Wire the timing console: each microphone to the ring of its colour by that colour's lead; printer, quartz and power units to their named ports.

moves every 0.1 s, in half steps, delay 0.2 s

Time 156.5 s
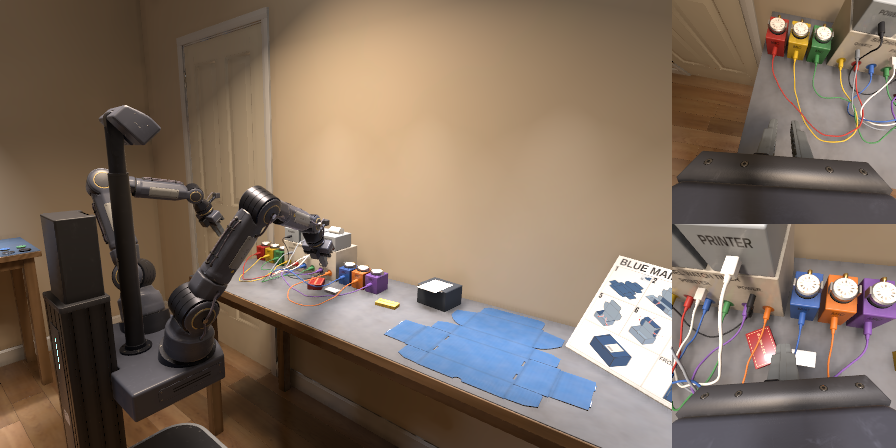C512 R489614608524582552590501457000e446538509 L373592654531585544583499444018e293531582

R494520500 L469490512
R497506500
hold
L501498499
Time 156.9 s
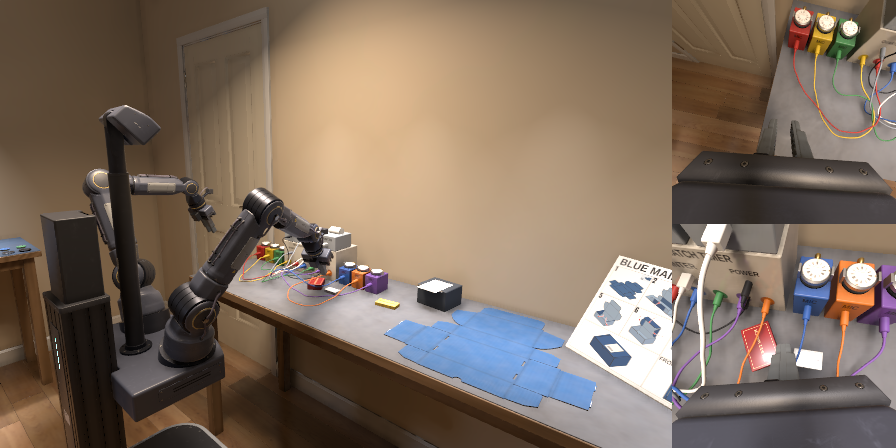C512 R488621609524582552590500457000e447540513 L363590659525588539584500447018e291532582

hold
hold
hold
L500498497
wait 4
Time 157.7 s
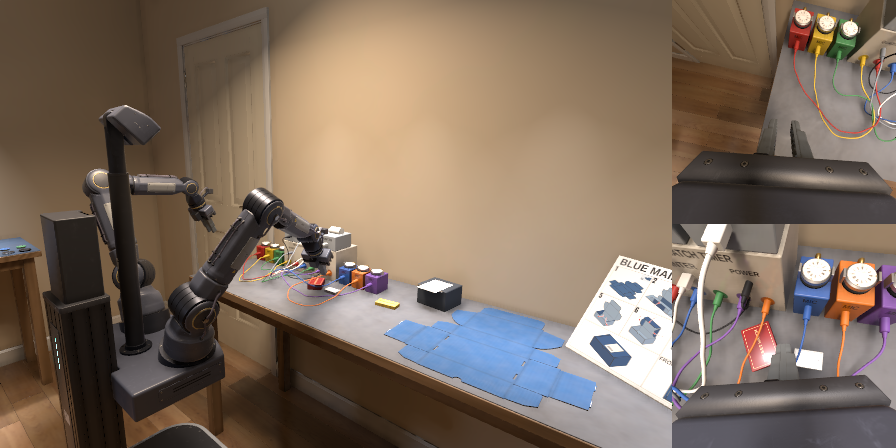C512 R488621609524582552590500457000e447540513 L363590659525588540585500447018e291532582

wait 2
R500514500
R501530501
R503540503
R504540504
R502540504
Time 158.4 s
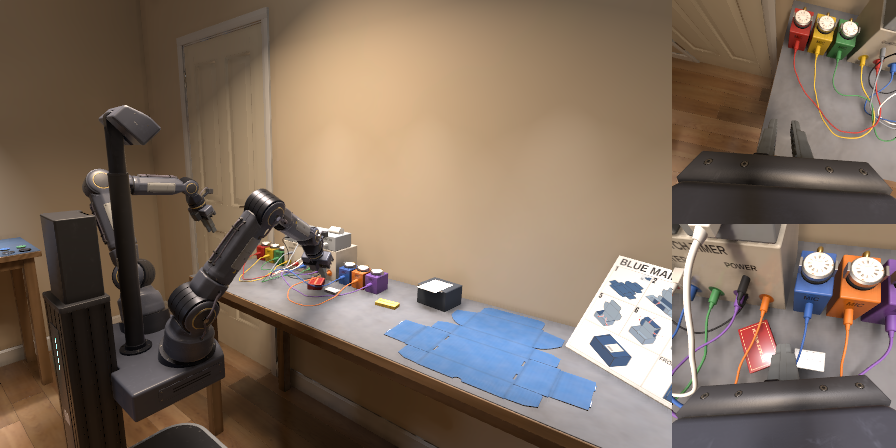C512 R488625610524582552590500457000e448541514 L363590659525588540585500447018e291532582

R495536506
R483520506
R471506508
R462500508
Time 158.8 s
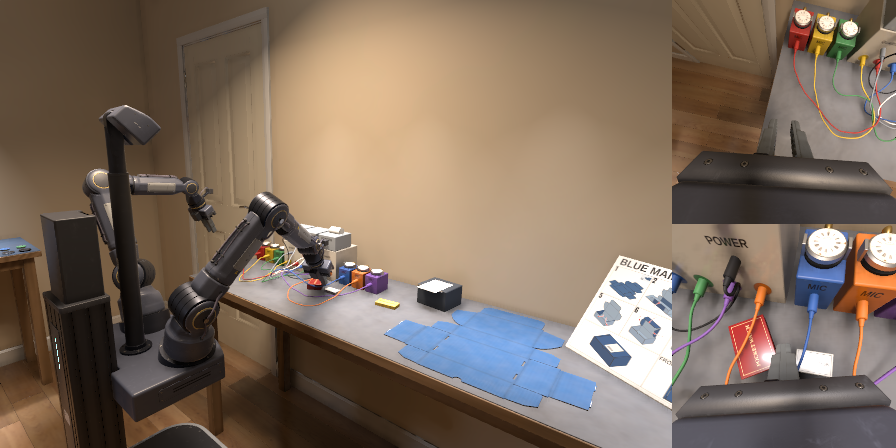C512 R488633611524582552590500457000e450544518 L363590659525588540585500447018e291532582

R462498508
R468498508
R472498507
R480498504
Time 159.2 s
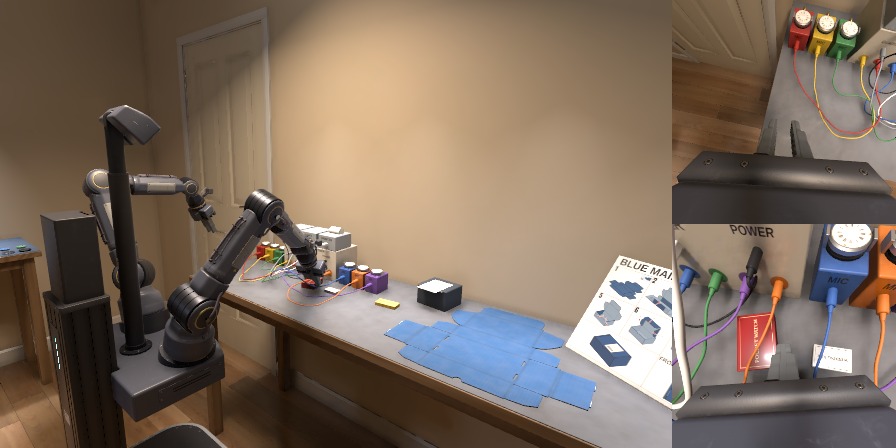C512 R481634613524582552590500457000e446542521 L363590659525588540585500447018e291532582

R492498500
hold
hold
hold
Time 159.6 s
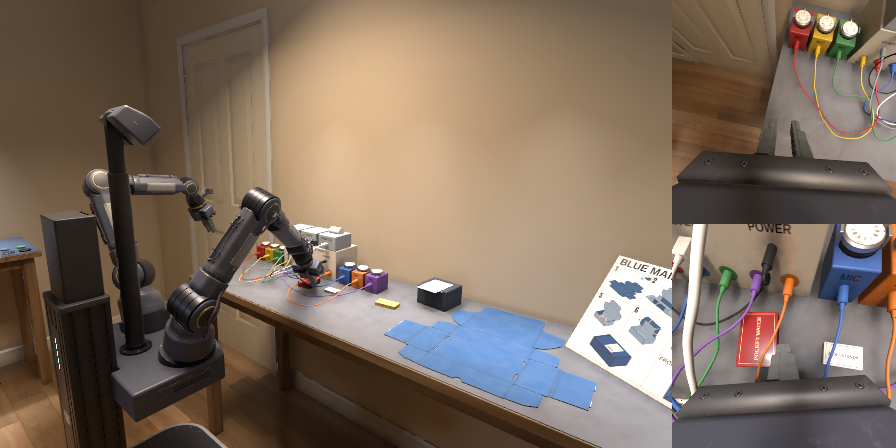C512 R478634614524582552590500457000e444541522 L363590659525588540585500447018e291532582

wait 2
R511486494
R521472489
R525448488
R521430487
R518414478500502500500
R516408463500506500510
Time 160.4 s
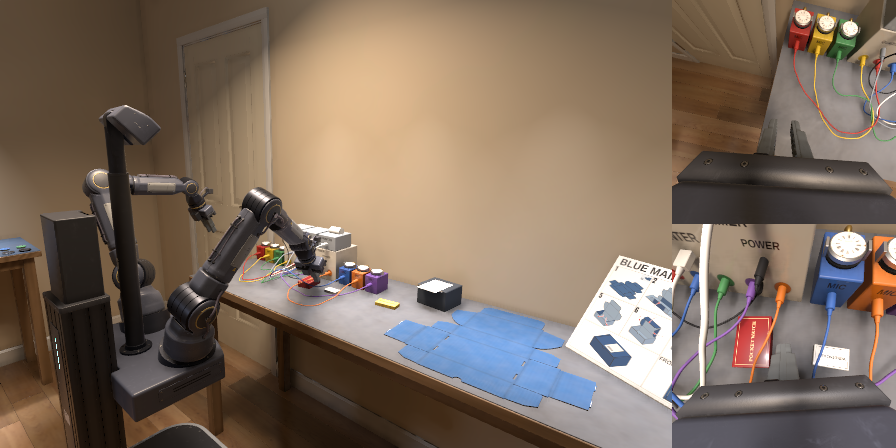C512 R482628613524582552590500457000e445540518 L363590659525588540585500447018e291532582

R513418439499510501507
R511436418496514504509
R511452403494518503500
R509458396494520503510
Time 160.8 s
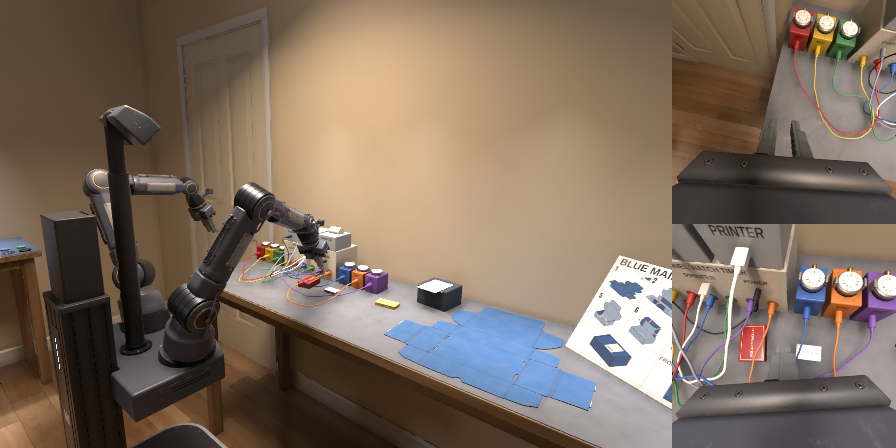C512 R485611605526582551589500454000e441535507 L363590659525588540585500447018e291532582

R506464396494520503500
R508464395496520504504
R506464396496520504500
R508462392494520503503
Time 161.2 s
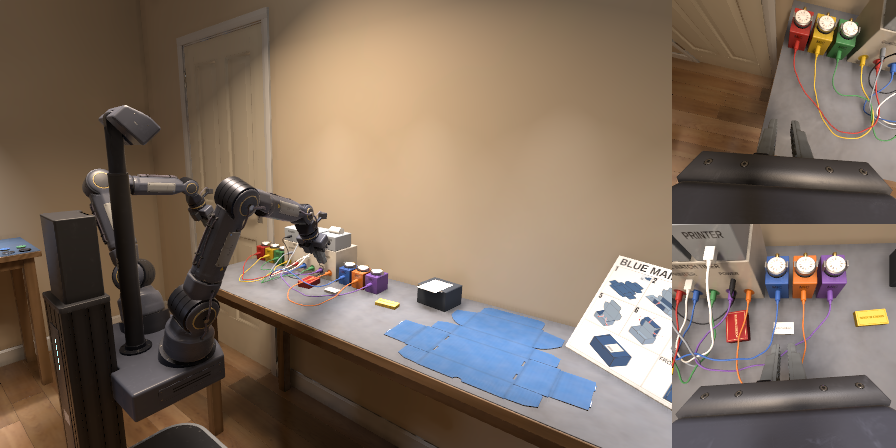C512 R487601584530585544581501442010e432531493 L363590659525588540585500447018e291532582

R506464399493520504500
R505466404493520504500
R504474425497514503500
R504482446499510501500
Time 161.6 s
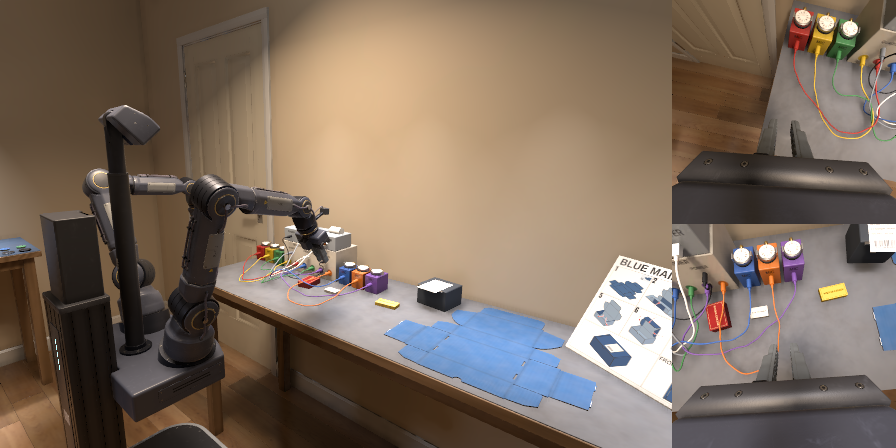C512 R489594563534587536572501431017e422529480 L363590658525588540585500447018e292532582

R502490472
R501496490497502500500
hold
hold
